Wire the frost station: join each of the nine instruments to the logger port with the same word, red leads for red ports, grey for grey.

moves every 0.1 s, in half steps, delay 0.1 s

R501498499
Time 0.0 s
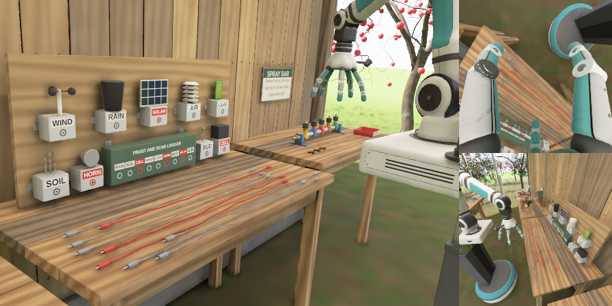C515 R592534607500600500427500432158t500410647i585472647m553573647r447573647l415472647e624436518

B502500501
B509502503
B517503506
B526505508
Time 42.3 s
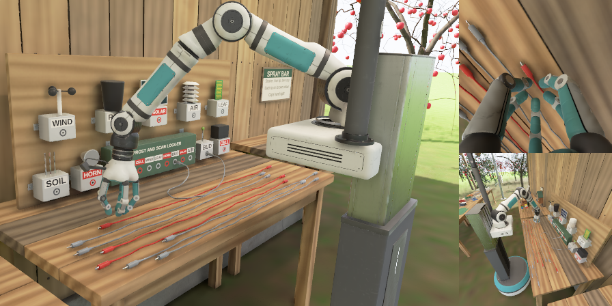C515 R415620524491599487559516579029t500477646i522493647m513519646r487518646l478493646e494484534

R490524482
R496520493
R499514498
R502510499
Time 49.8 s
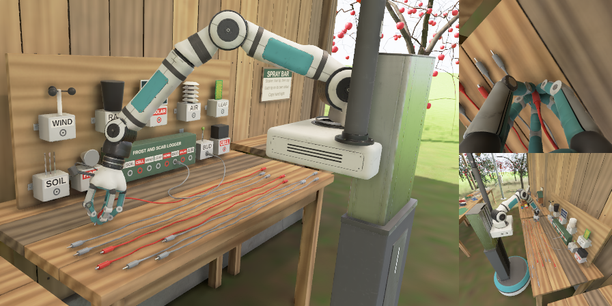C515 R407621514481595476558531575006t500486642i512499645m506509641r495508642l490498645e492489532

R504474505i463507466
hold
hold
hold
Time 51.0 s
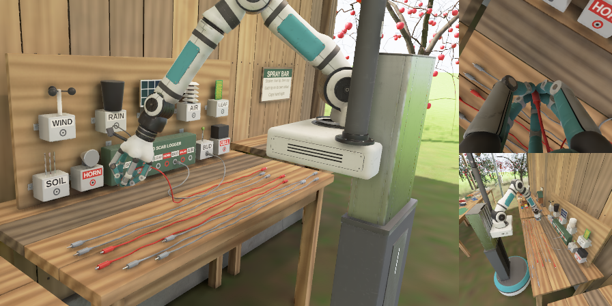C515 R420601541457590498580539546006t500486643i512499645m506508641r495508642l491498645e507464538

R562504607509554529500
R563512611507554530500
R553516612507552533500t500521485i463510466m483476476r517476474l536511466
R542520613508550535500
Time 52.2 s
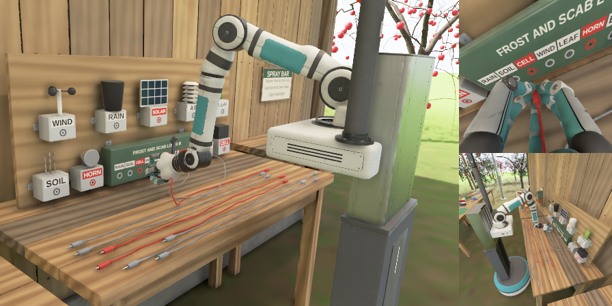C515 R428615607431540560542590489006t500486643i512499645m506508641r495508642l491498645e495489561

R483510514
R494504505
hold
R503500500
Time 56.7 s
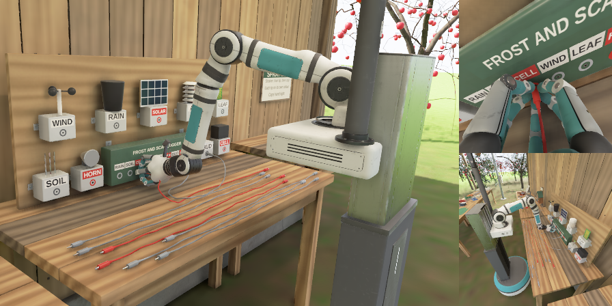C515 R419618614426533559537593494011t500484642i515499645m508511642r494510643l487497646e494500566

Rt500495501m501501500r499502500l498500500
Rr499501500
Rr499501500
Rt500496502
R503496500497502497500
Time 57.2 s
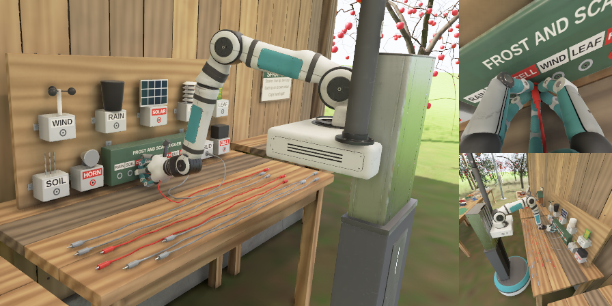C515 R419618614426533559537593494016t500481641i517498645m510512642r492512642l485497645e494500566

R506496498494506492500
R507494496492506491500
R509494492491506489500
R512494493493506488500t500500501i501500500m500501501
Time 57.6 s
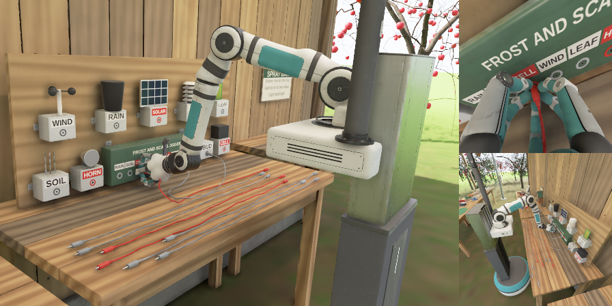C515 R420617613431540560541590488019t500478643i517498645m510512642r492513642l485497645e494497565

R512494493494506489500t500499502i505497501m502504503r496504503l496498501
R509496495495504494500m503504503r496505503l495497501
Rt500500501i505496500m503504502l494497500
Rt500500501i503497501m503503502r497504502l494497501
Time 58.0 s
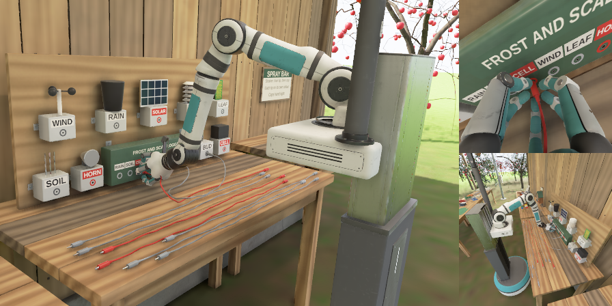C515 R421617612435547560546587483025t500477645i521495646m511516644r489516645l481495646e495492563

Rt500498502i499498501r498502502l500499501
Rt500501502i496500501m499499502r501498502l504501501
Rt500504501i495501500m498498501r502497501
Rt500506500i494502500m497497501r503495500l506502500
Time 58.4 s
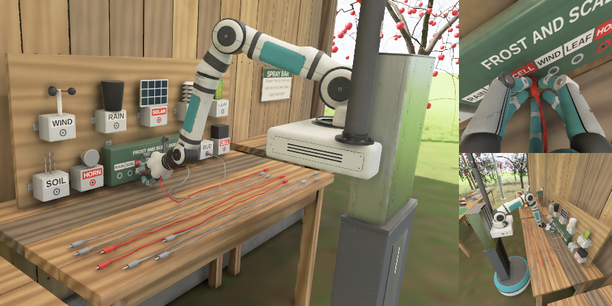C515 R421617612435547560546587483028t500477647i520493647m513517647r487518647l481494647e495492563

Rt500506500i494502500m497496500r504495500l506502500
Rt500506500i494502500m497495500r503495500l506502500
Rt500506499i494502499m496495499r504495499l506502499
Rt500501499i494502499m496495499r504495499l506502499
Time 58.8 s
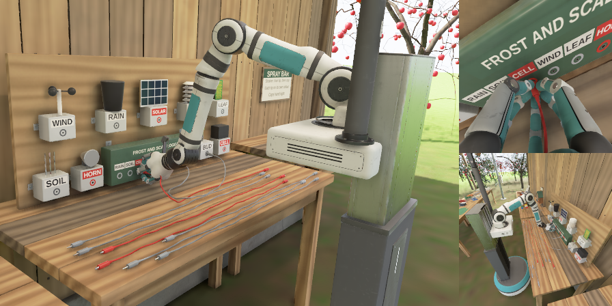C515 R421617612435546560546587483016t500484647i514496647m510513647r491512647l487496648e495492563

Ri499500499m496495499r504495499l502500499
Rt500505497i494502496m497496497r503495496l507502496
Rt500518491i478507485m487483486r513482485l523507484
Rt500528482i465512470m480473471r520472470l535512469
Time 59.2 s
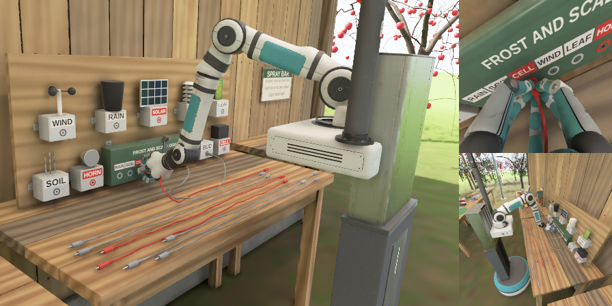C515 R421617612435546560546587483010t500485646i512496647m508510647r493510647l488496647e495492563

Rt500530478i461513463m477469465r523468464l539513462
Rt500529478
R506502501499502498500r522469465
hold
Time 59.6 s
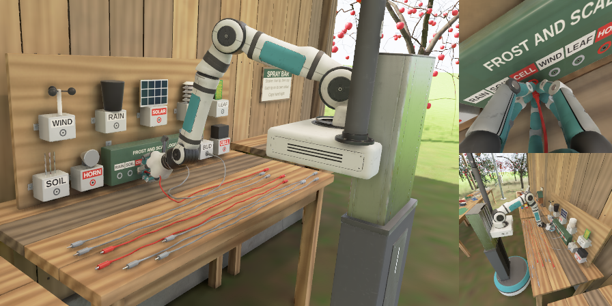C515 R421616612435546561546587483006t500487646i511497646m506509645r494509645l490498646e495492563

hold
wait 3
Rt500535470i456513450m474464452r526463451l545513449
R500502503t500537467i454514445m473463447r526462446l546513444
R497502505t500537466i454514444m473463446r526462445l546513443
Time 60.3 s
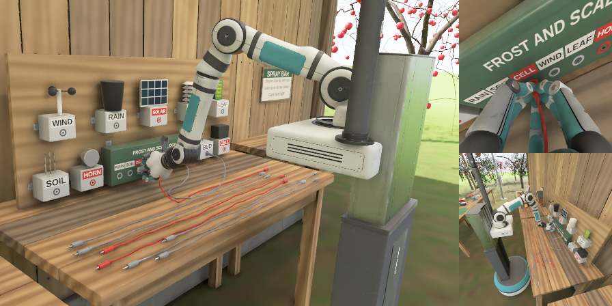C515 R421616612435546561546587483006t500488645i511497646m506509645r495509645l490498646e495492562

R495502509
R492504512
R489504515
R486502514
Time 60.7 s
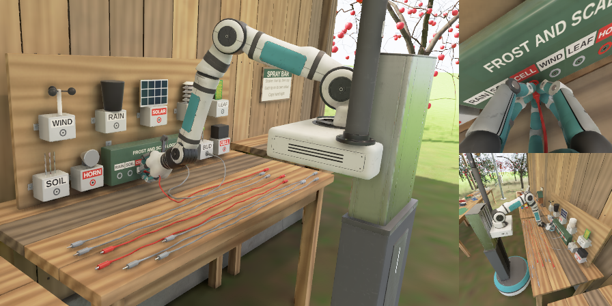C515 R420616613435546561546587483006t500488645i511498645m506509645r495509645l490498646e495492563

R484502516
R481502518
R478502521
R475502523
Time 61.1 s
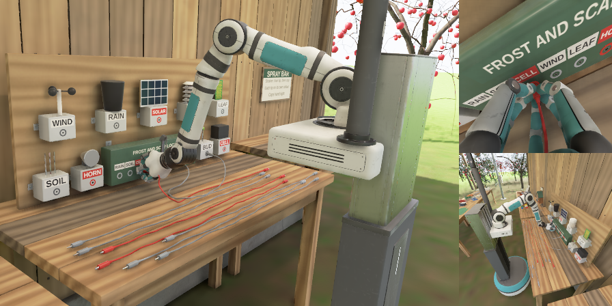C515 R420616613436547561546587483006t500490644i511500645m505510645r495510645l490499645e495493563

R498502504t500534469i454511446m474461446r527461445l546510445
hold
hold
R498502507
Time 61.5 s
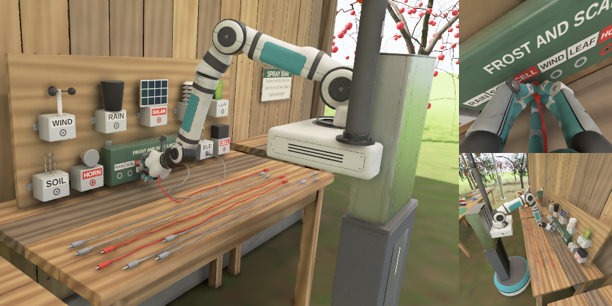C515 R420616613436546561546587483006t500490643i511500645m505510645r494510646l490499645e495492563

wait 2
Rl546511445
R499504506t500530475i458510455m476464454r525464453l542510454
Rt500513490i476504481m487479480r514479479l524505480
R501504504t500494501i502496499m503501498r498501498l497497498
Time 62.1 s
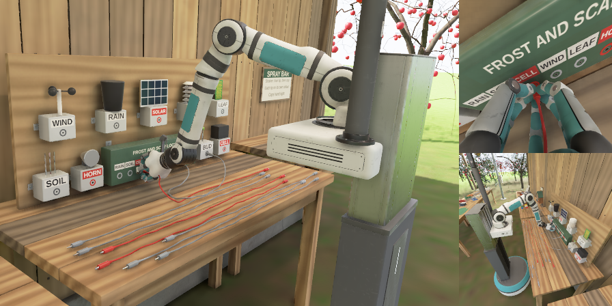C515 R420616613435546561546587483006t500490643i511500645m505510645r494510646l490499645e495493563

Rt500488503i511493502m509508501r492509501l488494501
R503502503t500487504i512493503m509510502r491510502l487494502
R507498499t500489503i512494503m508509503r492509502l488494503
R523490486t500490503i504498501m503503501r497504501l496498501
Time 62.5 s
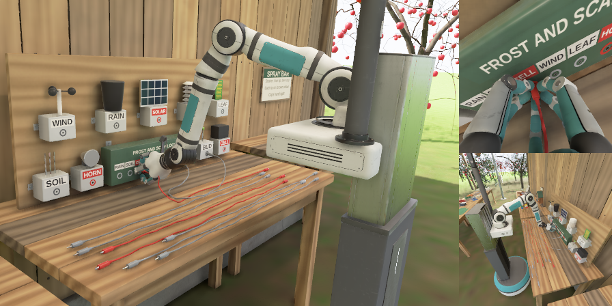C515 R420617613436547561546587482022t500481645i518494646m511516645r489516646l481494645e495493563

R540482470499500498500r500501500
R557472456498498491500t500500501m499499500r501499500l502501500
R569456451496498483500t500504499i499501500
R577436455498506478500
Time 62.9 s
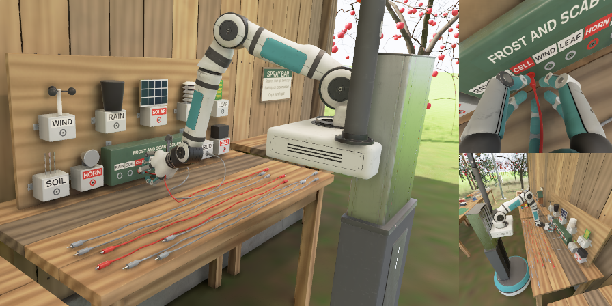C515 R427614607437549560549585482034t500472648i523492647m514519647r486519646l477492646e497486560

R584426467501516479500
R597438498499528477500
R606458534496540477500t500501500
R607476557492550478500
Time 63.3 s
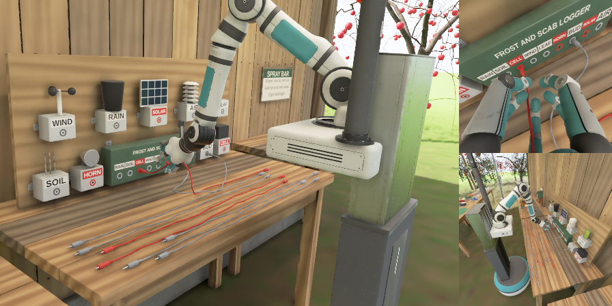C515 R446601601452559565560576475031t500476647i522493647m514519647r486519647l478493647e506467552

R605486567486554480500
R600494570483556486500
R597496573480556491500
R592498574476556496500
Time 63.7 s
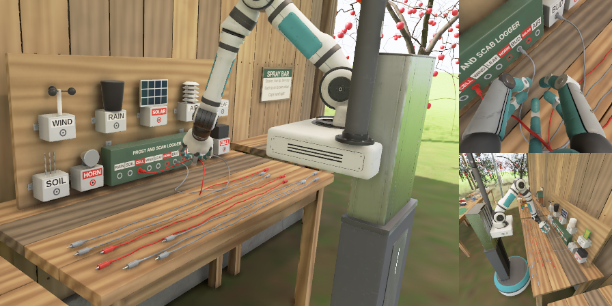C515 R469598615487569571554565446030t500477647i522493647m514519647r486519647l478493647e514460557

R591502572474558500500
R590504574473558505500
R588504575472556510500
R588506575474556516500
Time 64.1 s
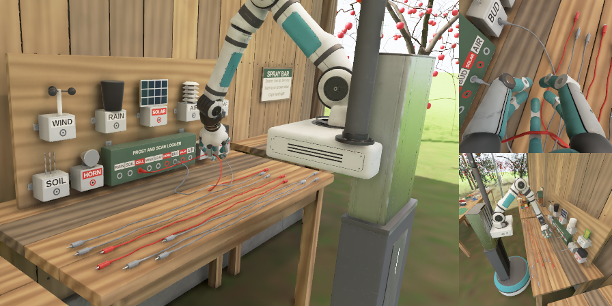C515 R489599630514582555525551418030t500477647i522493647m514519647r486519647l478493647e522458568

R590510574475556520500
R590516574476556525500r501500500
R589522577480556527500
R589528577485552526500
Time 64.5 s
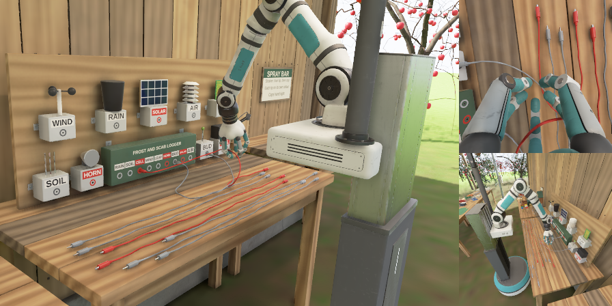C515 R509602646519593531480534408030t500477647i522493647m514519647r486519647l478493647e534459582

R585534575488546523500
R573538567493536516500
R556538555496524508500
R539534541500514503500
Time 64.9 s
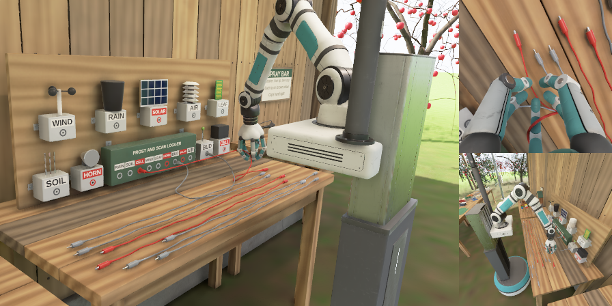C515 R526609662511598516445520419030t500477647i522493647m514519647r487519647l478493647e545466597

R525526526501508502500
R513514513r500499500
R507504502
hold
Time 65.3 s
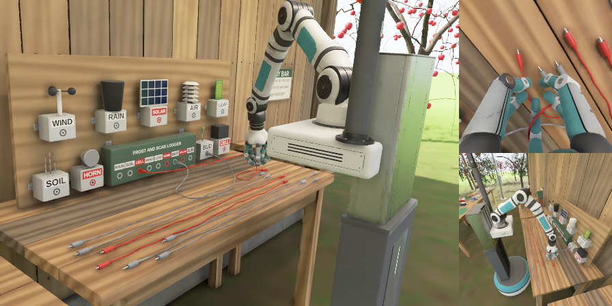C515 R532616668511598515439518423030t500477647i522493647m514519647r487519647l478493647e547472603

R502498499r500499500
hold
hold
hold
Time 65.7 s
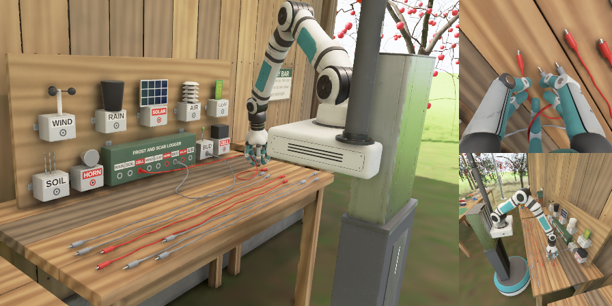C515 R533616669511598515439519423030t500477647i522493647m514519647r487519647l478493647e548472603

hold
hold
R499498496r500499499
hold
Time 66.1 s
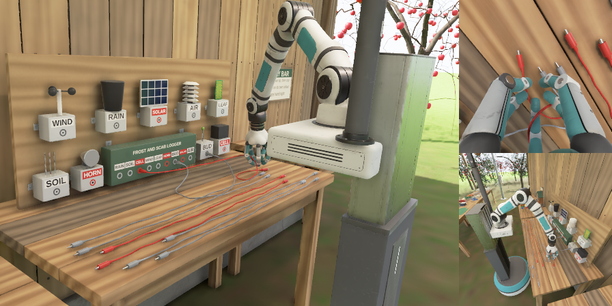C515 R533616668511598515439519423030t500477647i522493647m514519647r487519647l478493647e548472603

hold
hold
R505504509499514498500
R509508521499526498500
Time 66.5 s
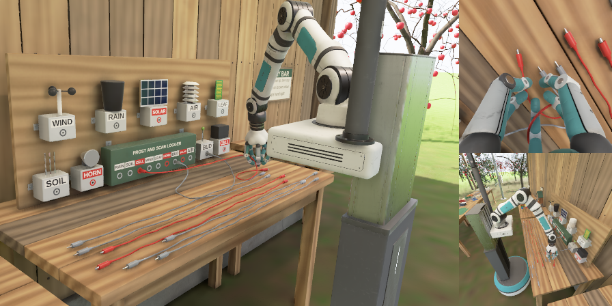C515 R532616668511598515438519423029t500477647i522493647m514519647r487518646l478493647e547472603

R512512527500530500500r500500501
R512510524500530500500
R512510524500530500500
R512510524502530499500
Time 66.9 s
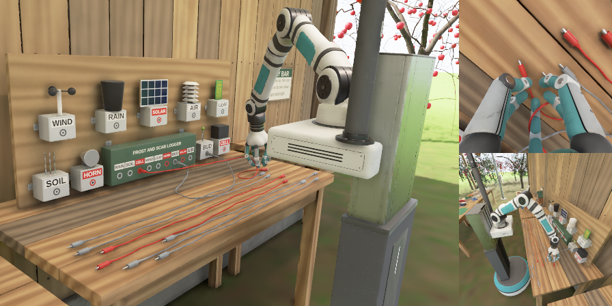C515 R535618674515598511423518439030t500477647i522493647m514519647r486519647l478493647e547477606

R512510524502532499500r500499499
R512510524500528500500
R515516518500518500500
R516522510r500495499
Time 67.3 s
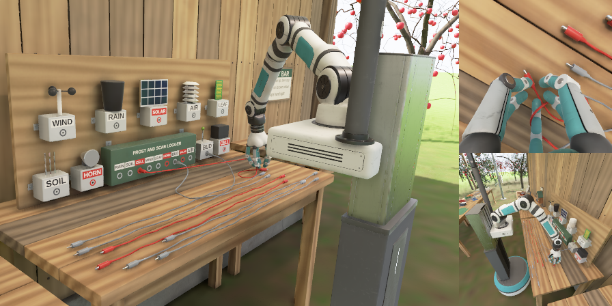C515 R537621679517598508412519456032t500477647i522493647m514519647r487522647l478493647e548483610

R512520505
R507516502r500492498
R506510501
R507512499r498491498
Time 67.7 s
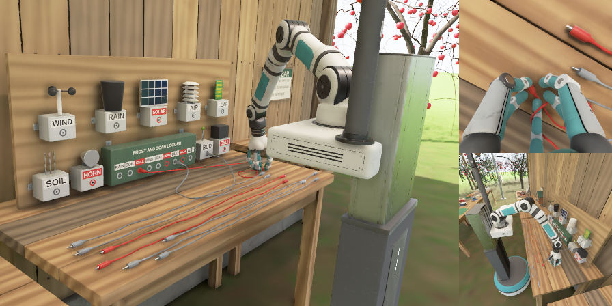C515 R538625680518598508412519457032t500477647i522493647m514519647r488523647l478493647e548486612

R510510502r498491499
R513510503r497490499
R515510503
R518510503500502497500i497500500m499499500r496494500l501501500
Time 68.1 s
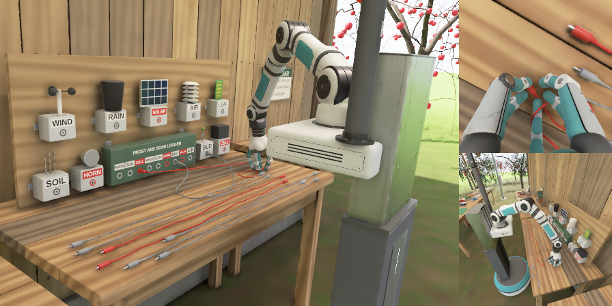C515 R539625680517598508412519457031t500477647i522493647m514519647r489522646l478493647e549487612

R521512506502502493500i494502500m497496500r496497500l505502500
R521512506504500489500r496497500
R522512505504500489500i494502500m497496500r495497501l502500500
R523512502502502490500i494502499m497496500r493497501l499499500
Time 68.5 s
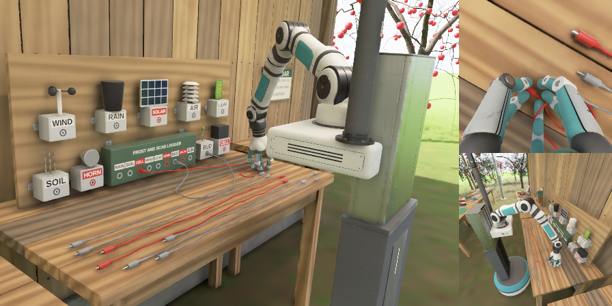C515 R540625682521597511413524457030t500477647i517494647m511515647r490526645l481495647e548487612

R521512503502502490500i494502500m497496500r493497502
R518510503504502489500i494502500m497496500r492497502
R516506500502502490500i495502500m497496500r492498502
R513504500i494502500m497496500
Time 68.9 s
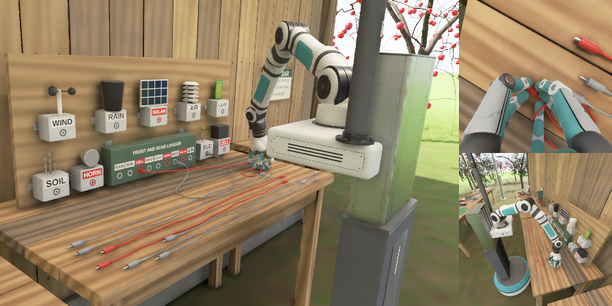C515 R543625682526596513414529458028t500477647i511496648m508511647r489528645l480494647e548487612

R510502500i492502502m497495500r492498502
R508498501i492503500m496494500
R507492499i492504499m496493501
R504488499i493504497m496492499
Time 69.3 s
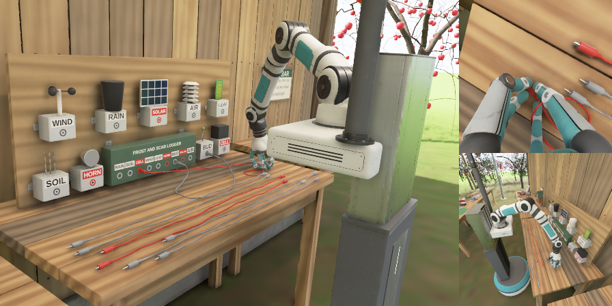C515 R544624683527595513414530459027t500477647i506496650m504509649r484527646l480494647e548487612

R502484499m496491498
R500478497t500501499i498503498m498492497r500498499l502501499
R497468497t500512494i482510488m489480486r510484492l518506490
R497462497t500501500i500504500m500495499r500498500l502500500
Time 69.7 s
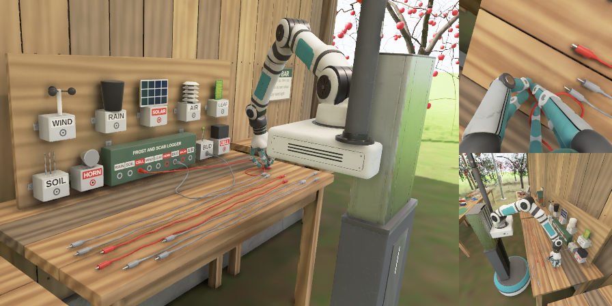C515 R544621682528595513414531459024t500478646i502495649m501506650r482527646l481494646e548485611

R499474498t500502502i499506500m501494499r500498502l501500502
Rr499501503l499499503
Rt500504501r502497501l503501501
Rt500506500r503495500l505502500
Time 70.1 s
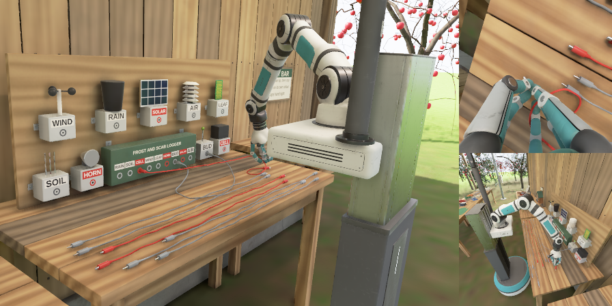C515 R544616682528595513414531459020t500481647i501495649m500507650r484523647l485495647e548481609

Rt500507499r503495500l505502500
Rt500508499r503494500l505502500
R499494496t500502498i504502500m504498498r506490499l498499499
R485482489500502503500t500497498i518497500m515512496r505492498l494497499
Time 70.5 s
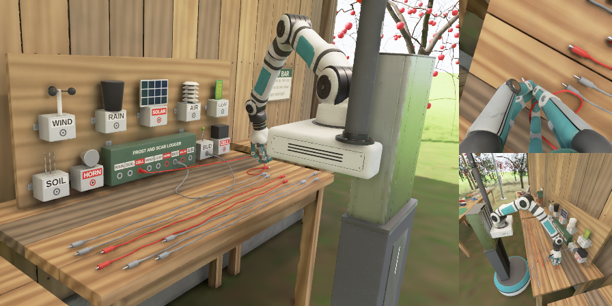C515 R543616682528595513414531459015t500485649i503497649m501508650r487520648l489497648e548481609

R468472483499502508500t500494498i518496498m519518494r502496498l491496499
R450474474497502513500t500494499i517497498m521521493r498499498l491497500
R442484468493502514500m516519497r497501499
R445494471493500511500m507509500r497502499
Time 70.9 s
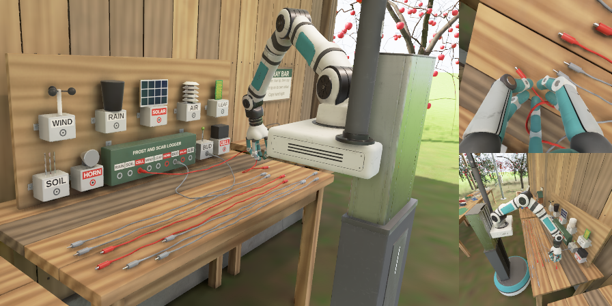C515 R535612678522597511412525460031t500479646i519494646m519523643r489515646l481494646e547477606

R454502476495498507500m495496503r498502500
R472510485495498504500m490490503r498502500
R489514493m491490502r499502501
R499512498
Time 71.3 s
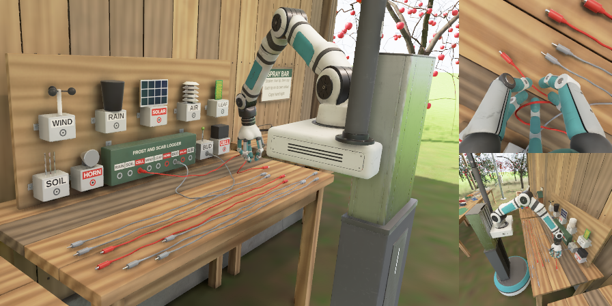C515 R526613674518598508411519458033t500477647i522493646m518523646r487517646l478493646e543477605

R500506497m497497500
hold
hold
hold
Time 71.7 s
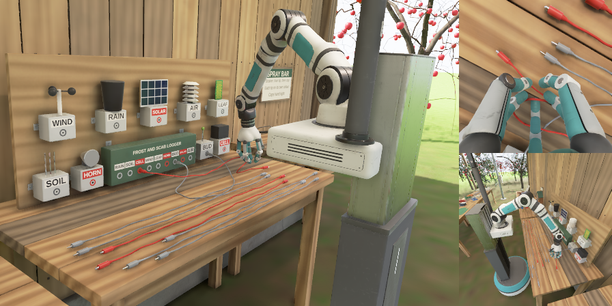C515 R526615674518598508411519458030t500477647i522493646m514519646r486518646l478493646e543478605

hold
hold
R518506516501492502500
R537514535501484502500
R544518541500482500500
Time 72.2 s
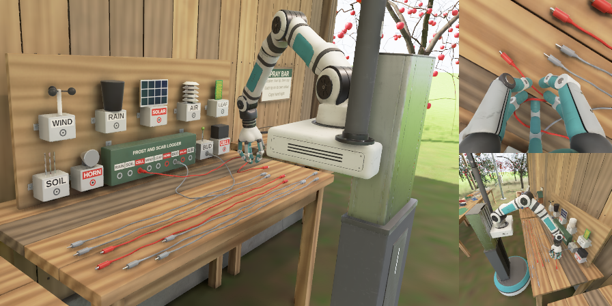C515 R528616676517598509413519454030t500477647i522493646m514519646r486518646l478493646e544479606

R542518541502482499500
R542516541503482500500
R539516538501484502500
R530520527500490500500
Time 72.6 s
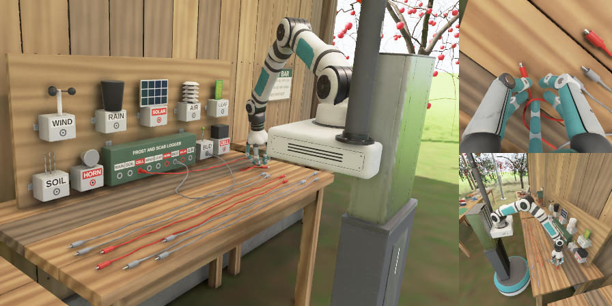C515 R538620686515598511420519443030t500477647i522493646m514519646r486519647l478493646e549484611

R519524513
R509520505
R503514500
R502510499
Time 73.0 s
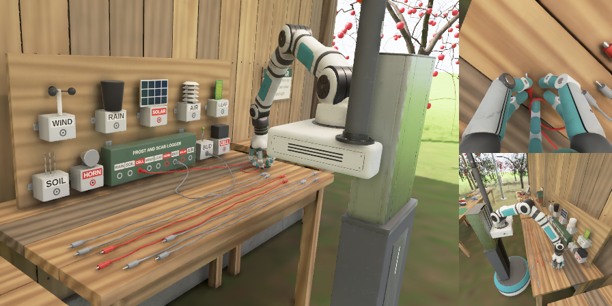C515 R541625689515598511422519440031t500477646i522493646m514519646r486520647l478493646e551489614

R503508497
R504508499
R506508501r501498499
R510508502500500500500t500498501r501497499
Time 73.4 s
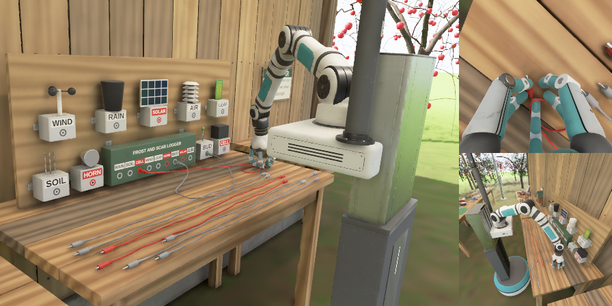C515 R541625689516598512422520441030t500479645i522493646m514519646r486521647l478493646e551490614

R513510503502500499500t500498501i499500500m499499500l501500500
R513510503503500495500t500501502i496501500m497496500r503494499l504501500
R513510503505502493500r500498499
R513510503505502493500t500500502i496501500m497496500l505502500
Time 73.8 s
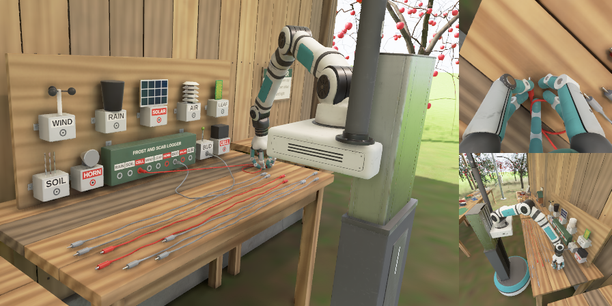C515 R543625691518597515423524441026t500482645i520493646m513517647r487521647l480493647e551491614

R514510504503500495500t500501502i496501500m497496500l505502500
R514508504502500493500t500501502i496501500m497496500r498498500l501500500
R513504503504502492500t500503501i495502500m496496500r497499501l499500500
R511502501t500504501i495502500m496495500r496499501
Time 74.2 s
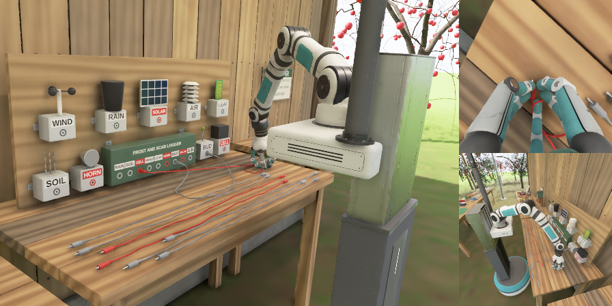C515 R544625692522596518424529441022t500485646i516495647m510513647r488523646l483495647e550491614

R511500501502502496500t500504501i495502500m496495500
R510496500t500505500i495502500m496495499
R506494501t500506500i494502500m495494501r497498500
R504490499t500506500i493502500m496493501
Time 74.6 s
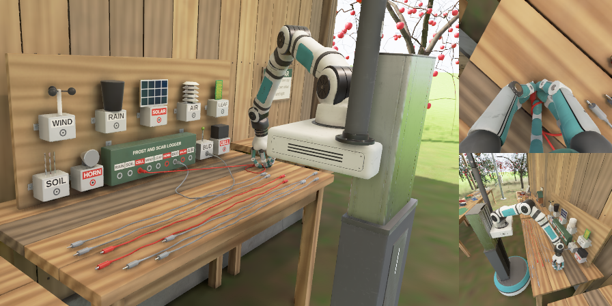C515 R545625692524595519425531442017t500490647i512497648m505509648r485526647l482494647e550490614

R503486500t500507499i491502500m496492499
R502480499t500508499i490503499m496492497
R502476499t500508499i489503498
R500468497t500508498m499494498l501500499
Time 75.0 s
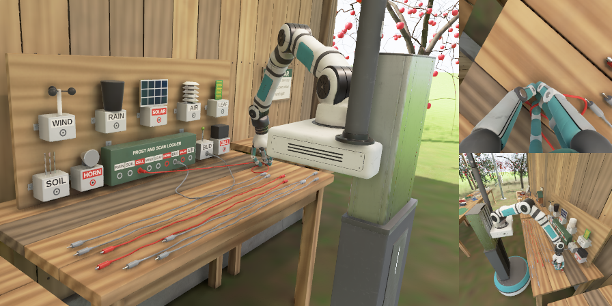C515 R546622692525595519425531442013t500493650i511498652m501506650r483525647l482494647e550489613

R499464496t500518489i474506485m490481488r510484492l517505490
R499476496t500529479i458511470m480466472r519471481l531510478
R500490497t500536470i449513454m475457456r523466471l536512468
Rt500533472i451509456r519474476l532509472
